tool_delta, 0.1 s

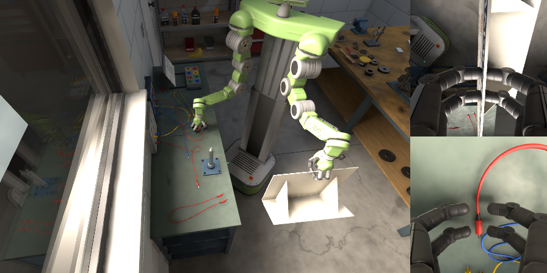R -42 1233 1057, 0 100 0, -88 1 -48, 23, tips 19 -19 131, 18 19 130, -18 19 130, -18 -19 131. L 531 964 546, 0 100 -1, 10 -1 -100, 0, tips 18 13 129, 18 -2 128, -18 -2 129, -18 13 130. Base. Camera 1250, -1 78 63, 100 1 0

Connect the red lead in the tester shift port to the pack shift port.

R501500515499500500501t500499500i500500500m500500500r500499500 L500500499500500500500t500489492i500516486m500517485r500483489 B500500500
